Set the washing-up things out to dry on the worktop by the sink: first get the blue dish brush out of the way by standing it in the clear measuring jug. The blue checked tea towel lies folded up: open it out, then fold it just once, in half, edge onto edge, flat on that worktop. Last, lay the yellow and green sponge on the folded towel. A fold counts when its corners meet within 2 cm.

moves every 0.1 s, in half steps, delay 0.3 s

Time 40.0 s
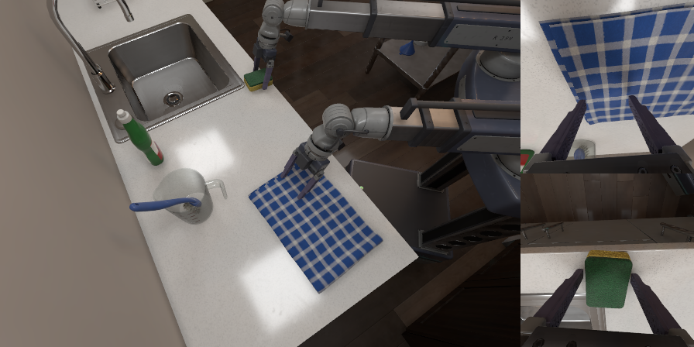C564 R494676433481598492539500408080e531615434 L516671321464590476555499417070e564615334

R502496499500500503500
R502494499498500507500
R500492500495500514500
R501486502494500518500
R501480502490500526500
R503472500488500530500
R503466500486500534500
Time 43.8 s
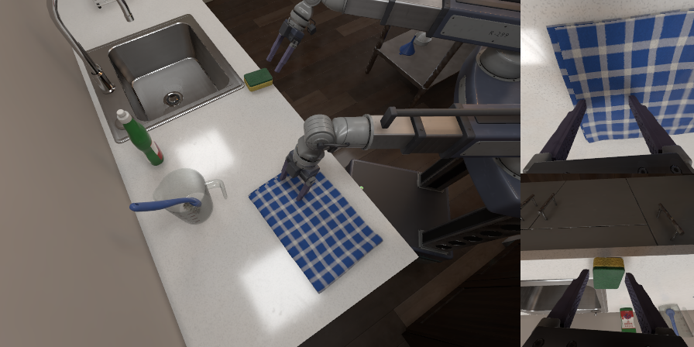C564 R506666440449581471541492409060e562615450 L516676322482598488555500417070e552615329

R500498500 L500498500
R500496500
hold
hold
hold
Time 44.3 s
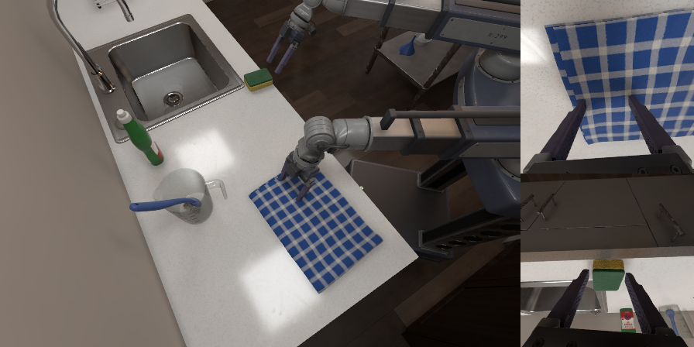C564 R506667440449581470541492409060e562616450 L516677322482598488556501417070e552616329

L501498502
L499498508
L495498519
L486498541
L481498560500502500500
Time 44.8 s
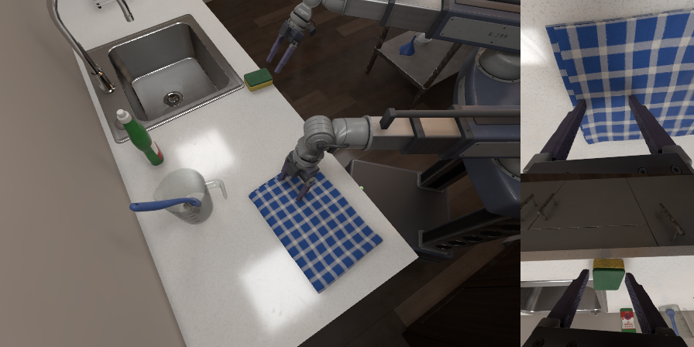C564 R506666440449581471541492409060e561616450 L516677322482598488555500417070e552616329

L474498581
L470498592500504500500
L466498600
L466498603500504500500
L466498603
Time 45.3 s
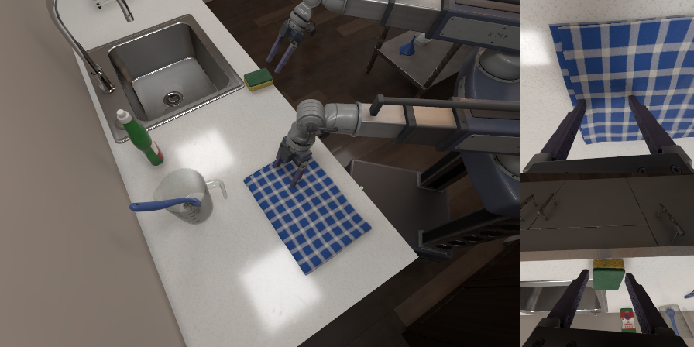C564 R506666440449581471541492409060e561616450 L512677336482598488555500416070e549616338

L465498605500504500500
L465498605
L466498603
L467498601500502500500
L468498599502504499500
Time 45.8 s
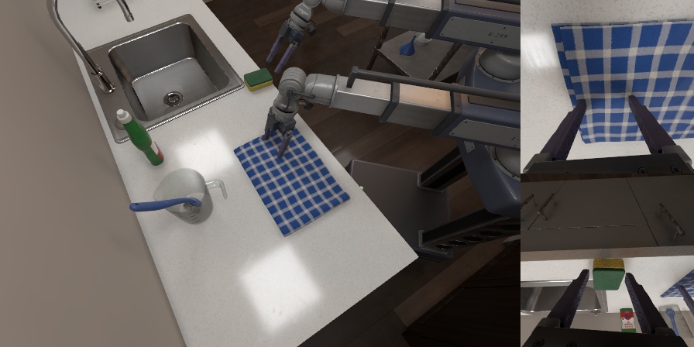C564 R506666440449581471541492409060e561616450 L503677362482598488552499415070e540616360

L472498588
L475498572
L484498551500502500500
L490498533
hold
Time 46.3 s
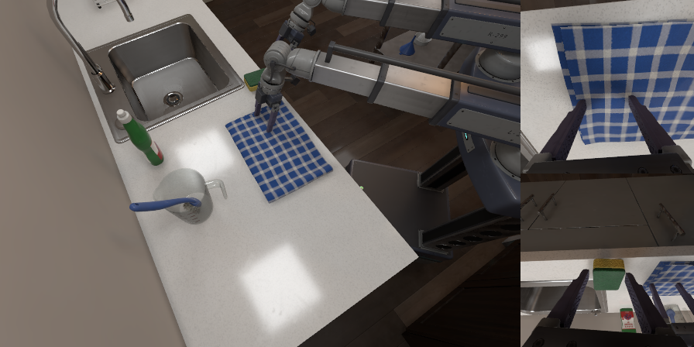C564 R506666440449581471541492409060e561616450 L495677386482598489551500414070e530616381

hold
L500498497
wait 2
L500496497500500503500
L500494497496500505500
L500492497493500511500
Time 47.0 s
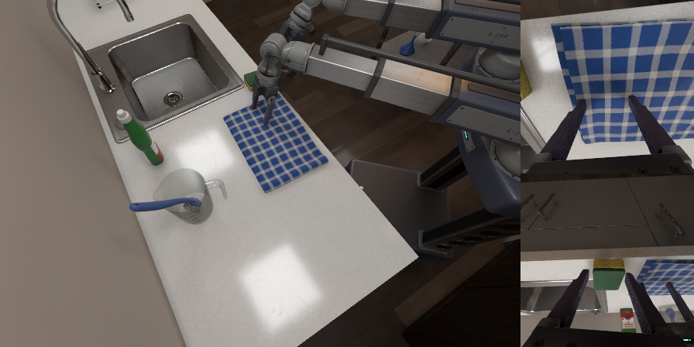C564 R506666440449581471541492409060e561616450 L493677392482598489550500413070e528616388

L500488500491500515492
L495484509489500519500
L489482521491500517486
L480488536494500512500
L473494544499500506494
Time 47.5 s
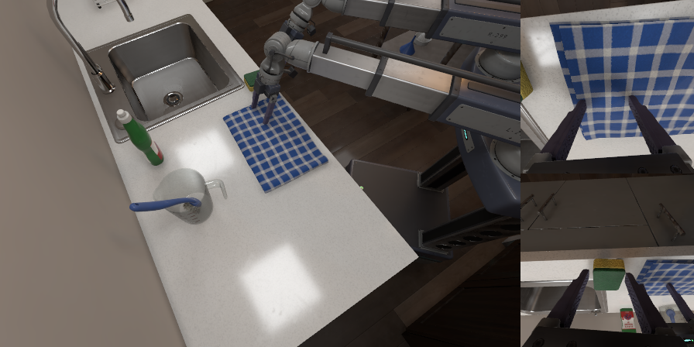C564 R506667440449581470541492409060e561616450 L493676392475596485550500413070e531616390

L475498537
L486498524
L495498509
hold
hold
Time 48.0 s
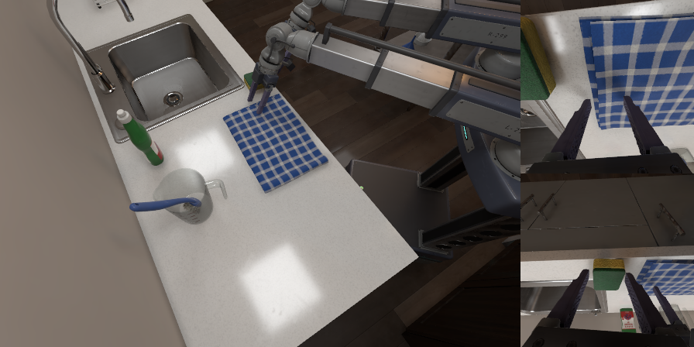C564 R506667440449581470541492409060e561616450 L488674401467593482550501413053e531616400

hold
hold
L502500499502504499500
L502500499503506498496
L502504499506508495500
L503506500510510490500
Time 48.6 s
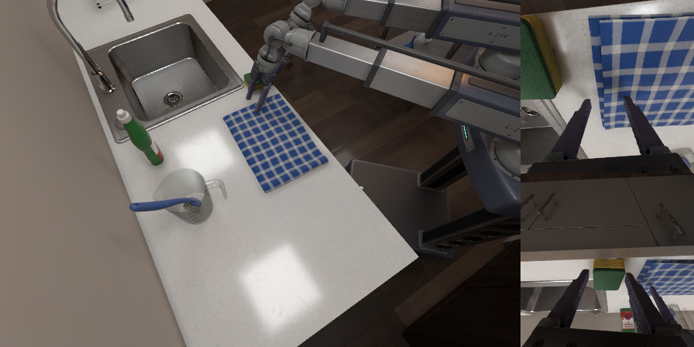C564 R506666440449581470541492409060e561616450 L487674402467593482550501413053e530616401

L503510500512508486500
L502510499511504484500
L502506499507500487500
L500502500504500492500
L503500500502500496500
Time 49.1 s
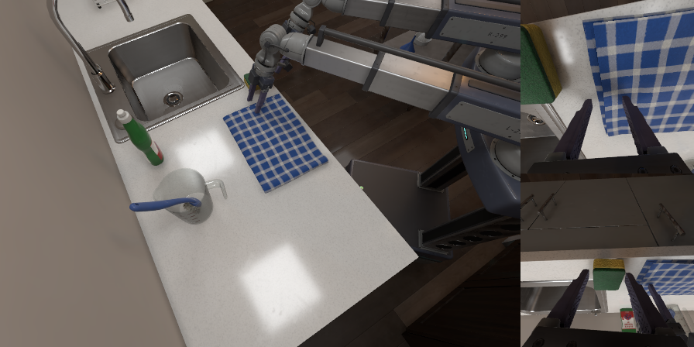C564 R506666440449581470541492409060e561616450 L488676402474596491544503410049e527616397

hold
hold
L500498500
hold
hold
L502498499502500499500
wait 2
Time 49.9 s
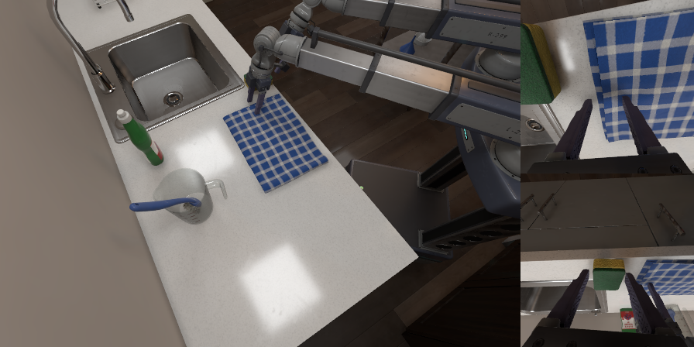C564 R506666440449581470541492409060e561616450 L488677402479598493544503410049e523616395

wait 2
L500498500502500499500
hold
L502498499500500497500
L502498499
hold
